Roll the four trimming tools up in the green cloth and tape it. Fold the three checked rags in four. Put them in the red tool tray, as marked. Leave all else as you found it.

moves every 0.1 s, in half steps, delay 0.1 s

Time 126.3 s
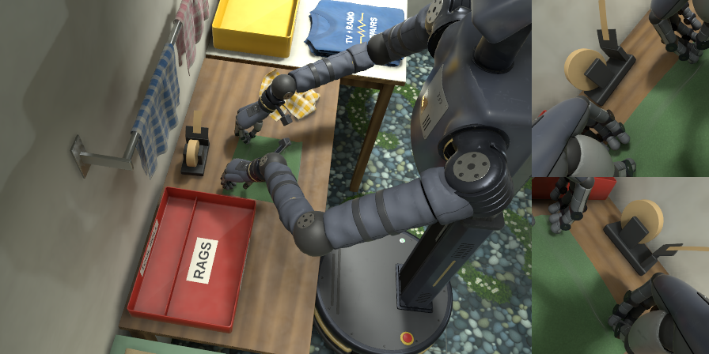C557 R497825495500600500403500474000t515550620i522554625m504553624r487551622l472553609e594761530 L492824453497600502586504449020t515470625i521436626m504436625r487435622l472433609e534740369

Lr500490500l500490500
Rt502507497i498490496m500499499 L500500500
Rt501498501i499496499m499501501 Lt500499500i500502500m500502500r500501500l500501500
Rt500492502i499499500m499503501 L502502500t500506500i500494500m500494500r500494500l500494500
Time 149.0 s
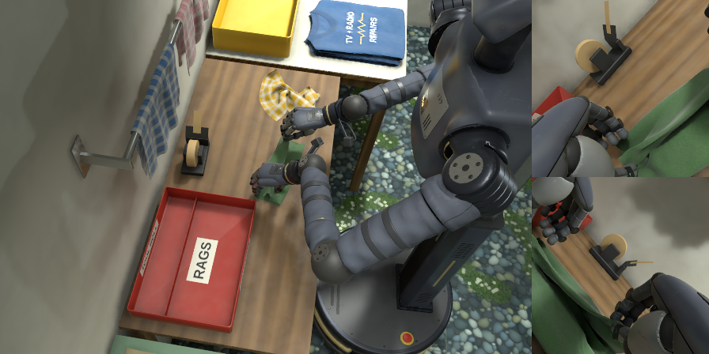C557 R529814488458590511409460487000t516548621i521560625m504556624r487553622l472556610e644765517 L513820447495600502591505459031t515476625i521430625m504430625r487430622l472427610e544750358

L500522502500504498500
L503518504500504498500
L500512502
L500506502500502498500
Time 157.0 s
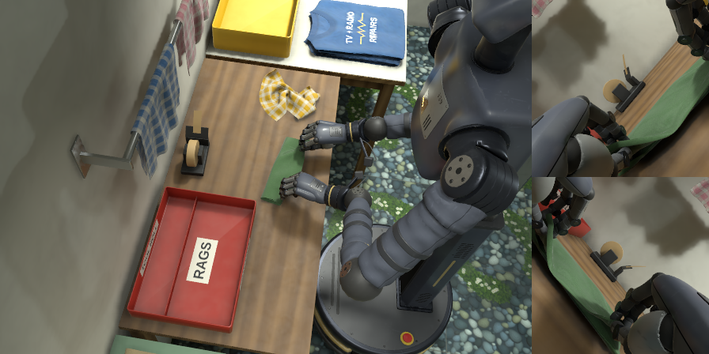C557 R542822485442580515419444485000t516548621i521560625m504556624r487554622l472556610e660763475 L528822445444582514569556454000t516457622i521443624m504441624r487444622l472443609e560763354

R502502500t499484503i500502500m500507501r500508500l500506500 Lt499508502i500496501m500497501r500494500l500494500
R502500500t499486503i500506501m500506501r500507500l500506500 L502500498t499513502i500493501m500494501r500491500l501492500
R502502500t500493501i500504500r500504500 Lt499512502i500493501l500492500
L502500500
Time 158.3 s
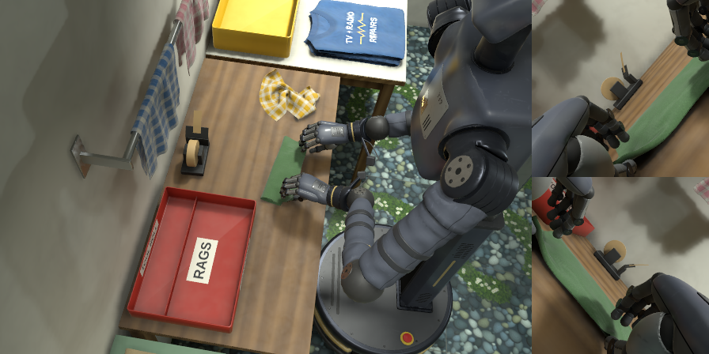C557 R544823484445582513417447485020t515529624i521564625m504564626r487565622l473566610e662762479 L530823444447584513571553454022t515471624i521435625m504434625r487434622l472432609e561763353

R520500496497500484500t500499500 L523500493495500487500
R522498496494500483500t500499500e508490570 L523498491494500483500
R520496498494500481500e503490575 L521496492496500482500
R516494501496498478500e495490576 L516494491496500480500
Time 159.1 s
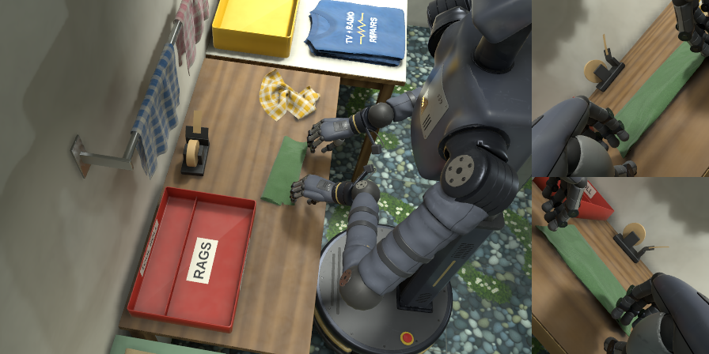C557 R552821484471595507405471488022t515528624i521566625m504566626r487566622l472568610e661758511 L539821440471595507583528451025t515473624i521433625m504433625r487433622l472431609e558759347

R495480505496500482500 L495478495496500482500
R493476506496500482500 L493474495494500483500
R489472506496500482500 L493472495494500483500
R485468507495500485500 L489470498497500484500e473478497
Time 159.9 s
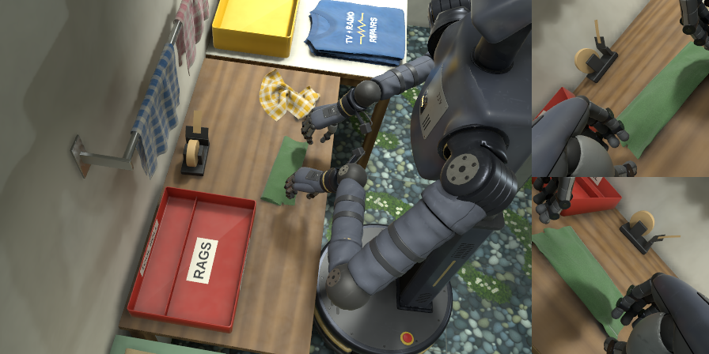C557 R549812486491600502401491489022t515528624i521566625m504566626r487566622l472568610e647758527 L537812438492600502586509450025t515473624i521433625m504433625r487433622l472431609e551752345

R500498500 L500498500
hold
hold
L497496495500504500500
L493492487500508500500
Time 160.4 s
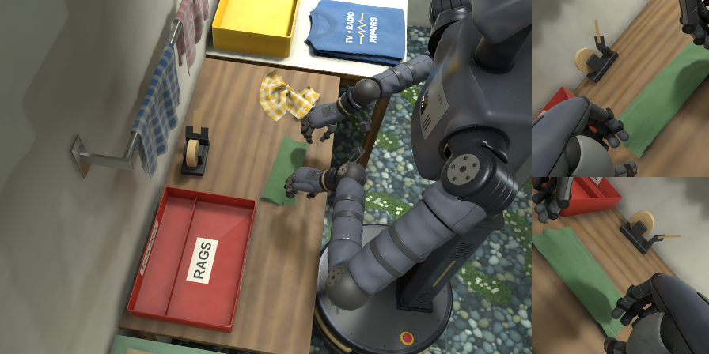C557 R549811486491600502401491489022t515528624i521566625m504566626r487566622l472568610e647758527 L537811438492600502586508450025t515473624i521433625m504433625r487433622l472431609e551752345

L487488474502514502500
L483484465505520503500t500499500i500501500r500501500l500501500
L479478455507526505500t501495499i500503499m500501500
L476476452507530505500t500499500i500502500m500502500r500502500l500502500e496436429
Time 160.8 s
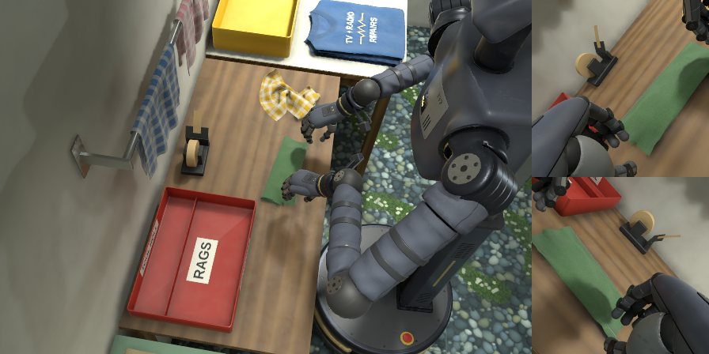C557 R548811486491600502401491489022t515528624i521566625m504566626r487566622l472568610e647758527 L533808433490599505580511440024t515472624i521434625m504433625r487433622l472431609e550744334

L474478450507532503500t500497500i500502500m500501500l500501500
L474482452507532503500t500501500m500502500l500501500
L474486454507532503500t500497500m500501500l500501500
L475490456507532505500t500500501m500502500r500501500
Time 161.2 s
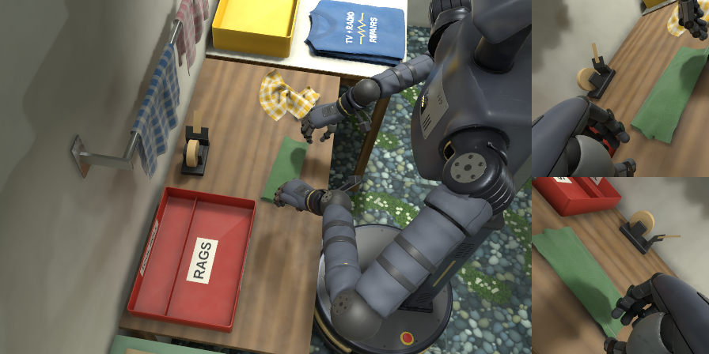C557 R548811486491600502401491489022t515528624i521566625m504566626r487566622l472568610e647758527 L529804424490599512565516426019t515470624i521436625m504435625r487435622l472433609e550734323

L475492456507532505500t500497500i500502500m500501500l500501500
L477496458509532502500t500501500i500499500m500499500r500501500l500501500
L475500458511530502500t500501500i500501500m500501500r500501500l500501500
L476502460513530502500t499500500m499500500r500501500l500502500
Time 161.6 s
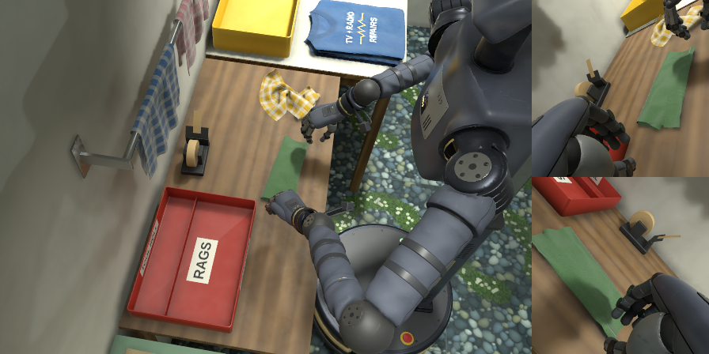C557 R549811486491600502401491489022t515528624i521566625m504566626r487566622l472568610e647758527 L523803414491597521543523413017t515469624i521437625m504436625r487436622l472434609e551720314

L476502460515530501500t500495499i500503500m500501500
L476502460515530501500t500499500i500501500m500502500r500501500
L476504462513530502500t501497500i500501500m500501500r500501500
L476504464513530502500t500501500m500502500r500502500l500501500
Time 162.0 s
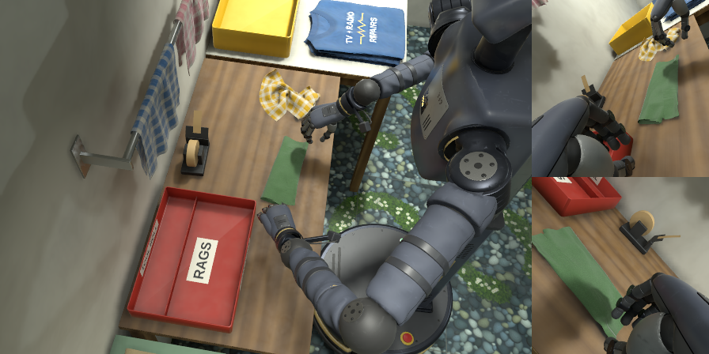C557 R548811486491600502401491489022t515528624i521566625m504566626r487566622l472568610e647758527 L518803406494595531526531409014t515466624i521439625m504437625r487437622l472436609e549714314

L476508464515530501500t500497500i500502500m500501500
L479510466515530501500t500501500i500499500m501500500l500501500
L479512466513530502500t500496499i500502499m500501499
L477514468513530502500t500501500i500501500m500500501r500501500l500501500
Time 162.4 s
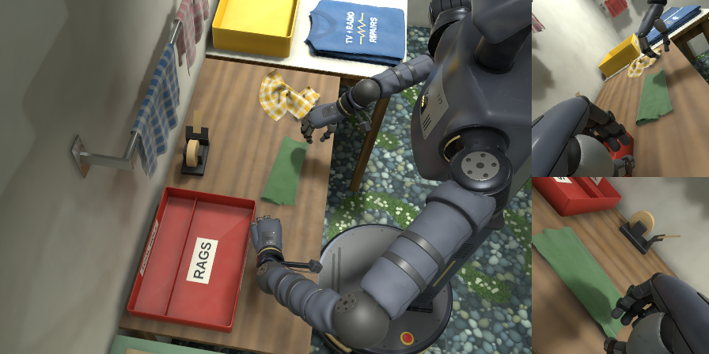C557 R548811486491600502401491489022t515528624i521566625m504566626r487566622l472568610e647758527 L513804399500591541505541409012t515465624i521440625m504439625r487439622l472437609e546713316

L480514471513528502500t500496499i500503500m500501500
L483514479511524502500t500502501i500500501
L489512486506516501500t500498500i500501500
L492506491504510499500t500502501i500499500m500501500
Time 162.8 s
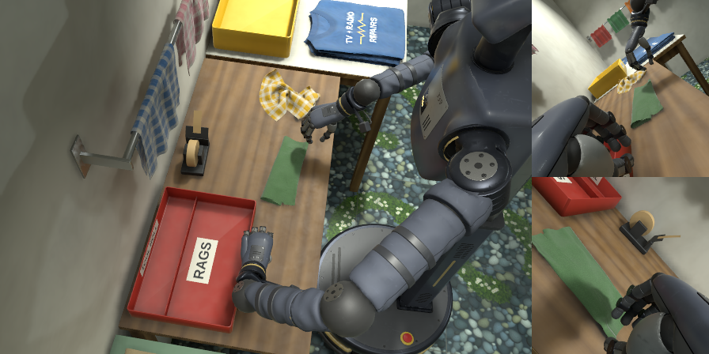C557 R548811486491600502401491489022t515528624i521566625m504566626r487566622l472568610e647758527 L509807393508588548486548414009t515464624i521441625m504439625r487440622l472437609e542718323

hold
hold
hold
hold
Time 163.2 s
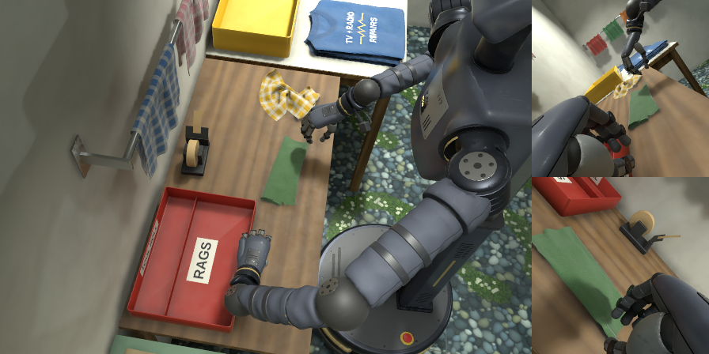C557 R548811486491600502401491489022t515528624i521566625m504566626r487566622l472568610e647758527 L508808392511587549483550415010t515465625i521440625m504440625r487440622l472438609e541720325

Rt504501500i500505501m500501500
Rt527513498i501523501m499512503r500505501l500501500
Rt546532485i503549492m499545502r498527503l498508500
Rt545549469i504559480m500564493r496556493l492528495
Rt520557458i504548476m501567476r496565478l489546483
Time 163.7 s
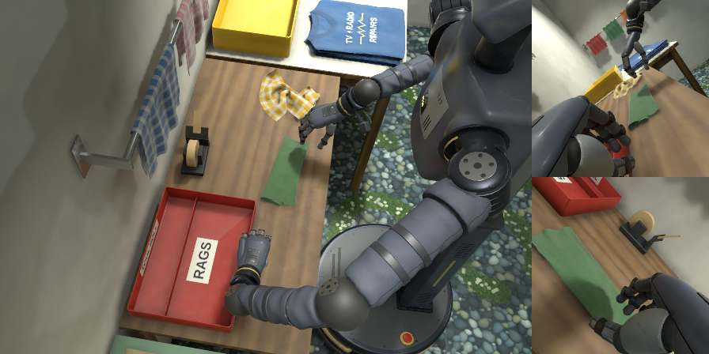C557 R548811486491600502401491489036t553548617i523602623m503596630r486584625l471573610e647758527 L508808392511587549483550415010t515465625i521440625m504440625r487440622l472438609e541720325

Rt495547461m501540478l490542478
Rt488526479l496523483
Rt493509493i501507493m500508492r499509492l499509491
Rt495503499r500506495l500504495
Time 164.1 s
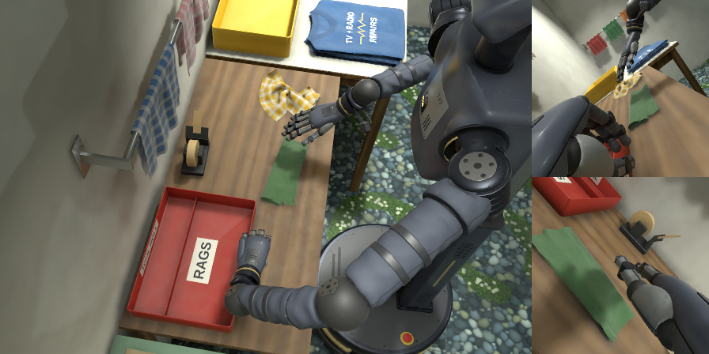C557 R548811486491600502401491489027t560602575i526639602m504649607r483640602l460619589e647758527 L508808392510587549483550415010t515465625i521440625m504440625r487440622l472438609e541720325

Re487494519
Ri500501499r500501498e472482544
R498498500r500500499e459474557 L500502500
Rr500500499e453472559
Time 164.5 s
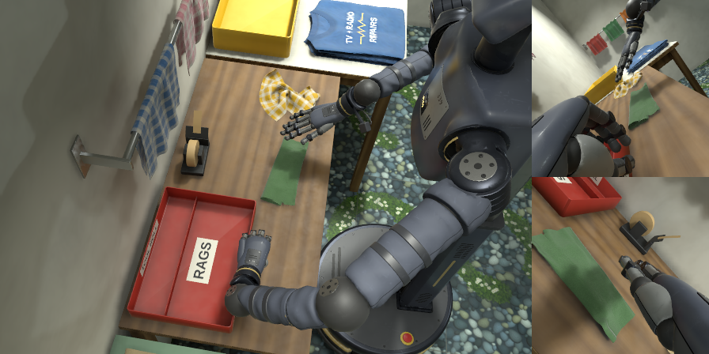C557 R549811485491600502401491489030t556604574i527644597m504653603r483644599l460623585e644757531 L508808392510587549483550415010t515465625i521440625m504440625r487440622l472438609e541720325

Rr500499500e452472557 L500500500
Rr500499500e451470551
Rr499503496e450470545
Rr499505494e449470541
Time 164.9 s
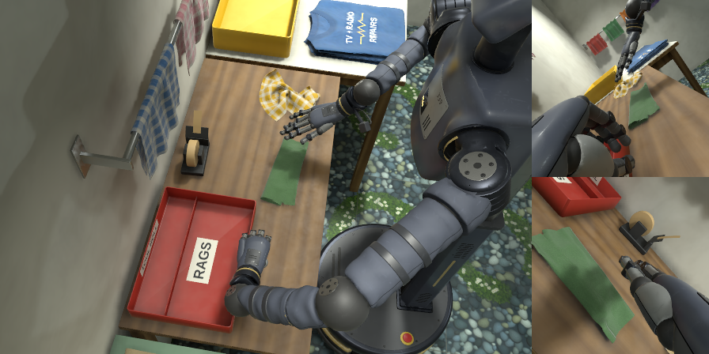C557 R548811485491600502401491489030t556604574i527644597m504653602r483640604l460623585e632749545 L508808392510587549483550415010t515465625i521440625m504440625r487440622l472438609e541720325

R500502500e454474534
R497504496500502502500e476492513
R496508491499504506500
R494516479498508511500r500499500
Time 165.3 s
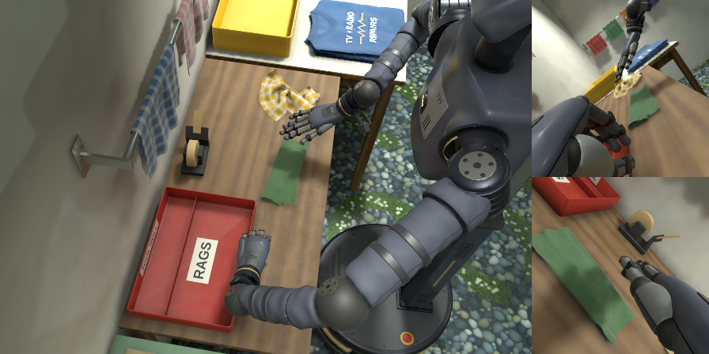C557 R548812485490599502401490490030t556604574i527644597m504653602r483642601l460623585e626746549 L508808392511587549483550415010t515465625i521440625m504440625r487440622l472438609e541720325

R488524470499512515500r500503496
R483530465500516518500
R482534463498518523500
R484538460498518523500
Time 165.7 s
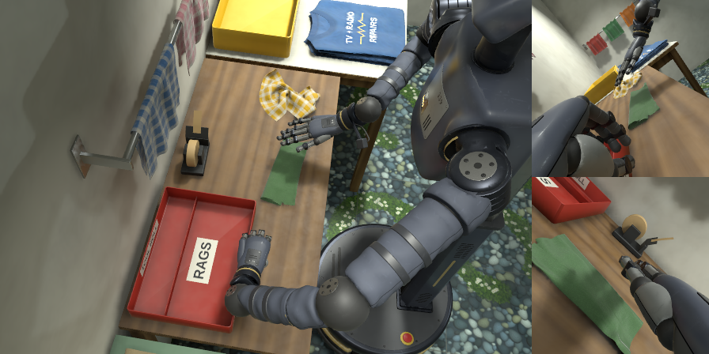C557 R544817479478598503402478500030t556604574i527644597m504653602r483642602l460623585e630755540 L508808392511587549483550415010t515465625i521440625m504440625r487440622l472438609e541720325

R486538462498516523500
R486540462500516520500r500499500
R487542464500516518500r500503496e507536425
R487542464502516518500e498532429
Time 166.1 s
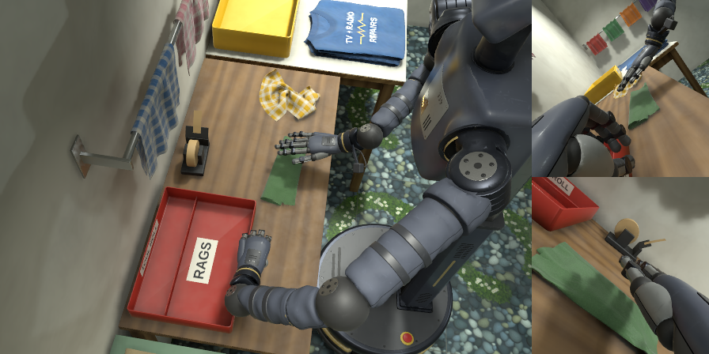C557 R541826471464593505408464512030t556604574i527644597m504653602r483640603l460623585e636765523 L508808392510587549483550415010t515465625i521440625m504440625r487440622l472438609e541720325

R487542468503514516500
R490540469502512512500
R493536475502510510500
R496524482502506508500
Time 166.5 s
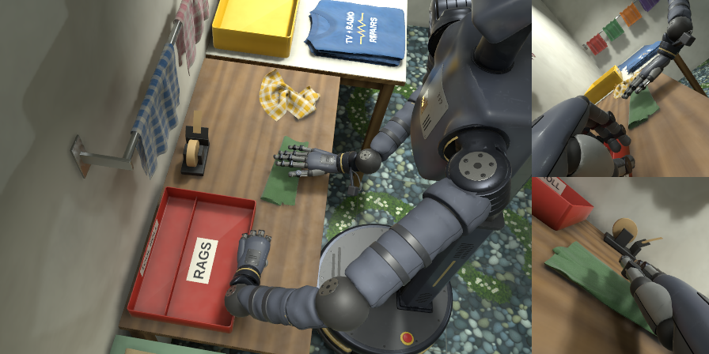C557 R538834464455589511413454520030t556604574i527644597m504653602r483642601l460623585e635771508 L508808392510587549483550415010t515465625i521440625m504440625r487440622l472438609e541720325

R498514490501504504500
hold
R500502500
hold
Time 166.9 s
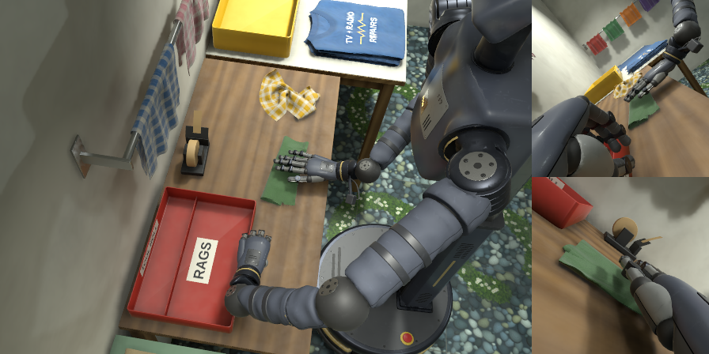C557 R537837462453588512415452522030t556604574i527644597m504653602r483642601l460623585e633773503 L508808392510587549483550415010t515465625i521440625m504440625r487440622l472438609e541720325

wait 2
R500502500
R500504500
R500506500
R500506500
R500504500
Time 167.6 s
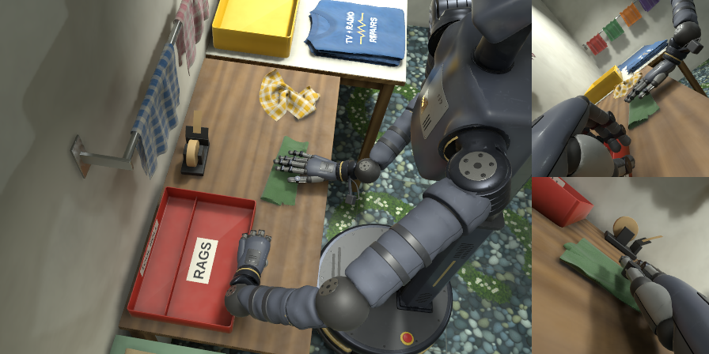C557 R537838462453588512415452522030t556604574i527644597m504653602r483642601l460623585e633773503 L508808392511587549483550415010t515465625i521440625m504440625r487440622l472438609e541720325

R500504500
R500504500
R500504500
R500504500
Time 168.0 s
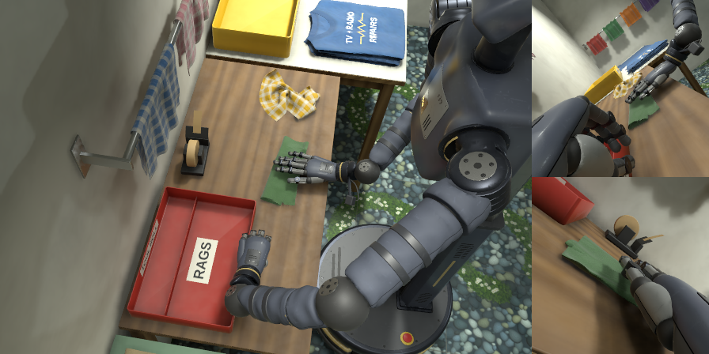C557 R537839462453588512415452522030t556604574i527644597m504653602r483642601l460623585e632773503 L508808392511587549483550415010t515465625i521440625m504440625r487440622l472438609e541720325

R500506500
hold
R500504500
R500504500
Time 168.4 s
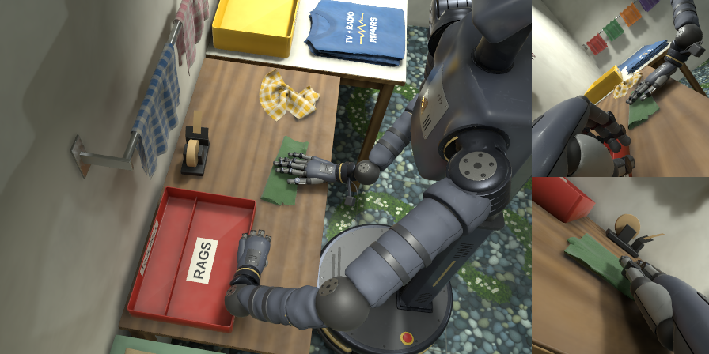C557 R537840462453588512415452522030t556604574i527644597m504653602r483642601l460623585e632773503 L508808392511587549483550415010t515465625i521440625m504440625r487440622l472438609e541720325

R500506500
hold
R500504500
R500504500
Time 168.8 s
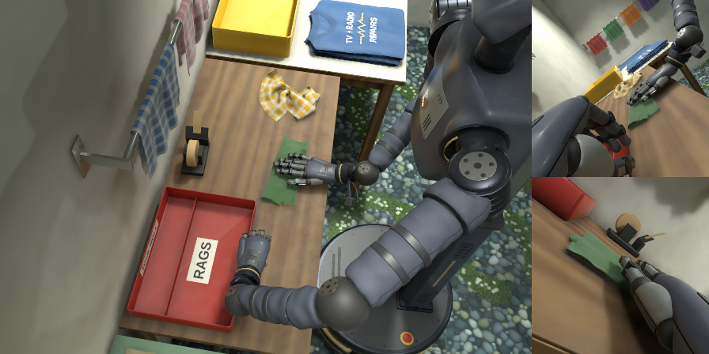C557 R537841462453588512415452522030t556604574i527644597m504653602r483642601l460623585e631774502 L508808392510587549483550415010t515465625i521440625m504440625r487440622l472438609e541720325

R500506500r500499500
Rr500500499
R502502500500500500500r499500499
Rr499500498
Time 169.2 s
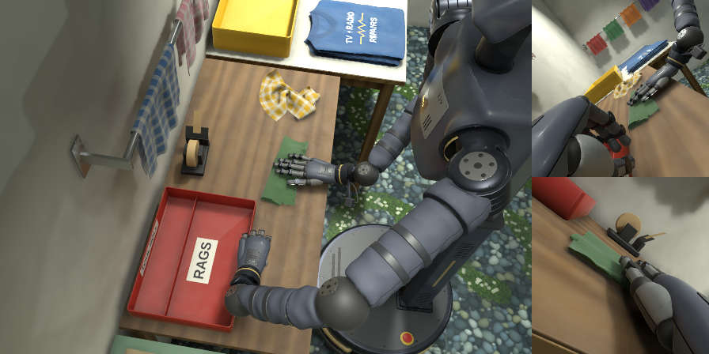C557 R537841462453587512416451522030t556604574i527644597m504653602r483643600l460623585e631774502 L508808392510587549483550415010t515465625i521440625m504440625r487440622l472438609e541720325

Rr499504493
Rr500501496
R500502502r500501496
R498500502r500501497
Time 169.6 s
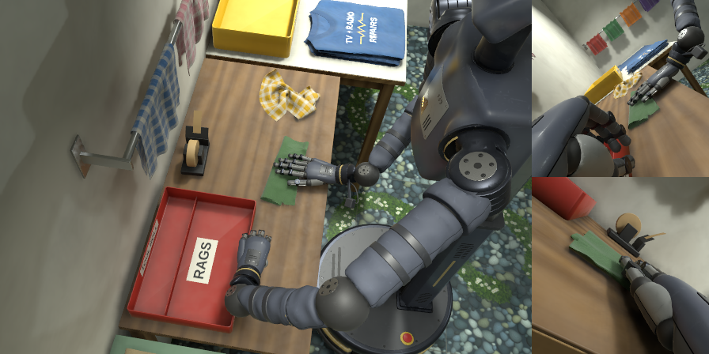C557 R538841462453587513416451522030t556604574i527644597m504653602r482645598l460623585e631774502 L508808392511587549483550415010t515465625i521440625m504440625r487440622l472438609e541720325

R496500503r500501500
R492500502r500501501
R490500502
R488500502
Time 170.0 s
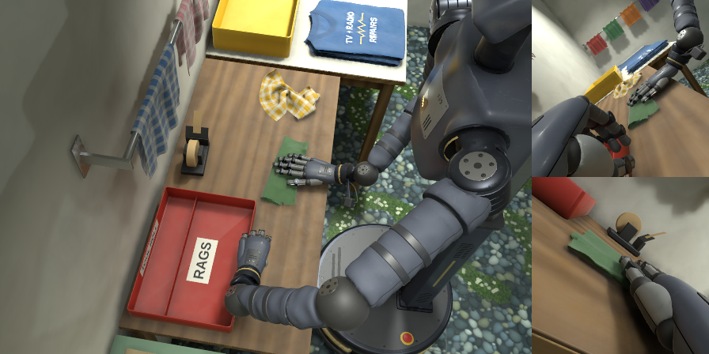C557 R537842463453587512415451522030t556604574i527644597m504653602r482645597l460623585e631774502 L508808392511587549483550415010t515465625i521440625m504440625r487440622l472438609e541720325

R487500505
R487500505
R487500505
R484500503
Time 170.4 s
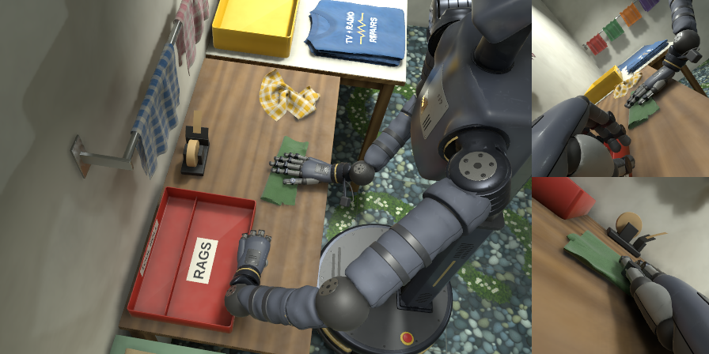C557 R534842463453587512415452522030t556604574i527644597m504653602r482645597l460623585e629774502 L508808392510587549483550415010t515465625i521440625m504440625r487440622l472438609e541720325

R484500503
R486500503
R487500505
R487500505
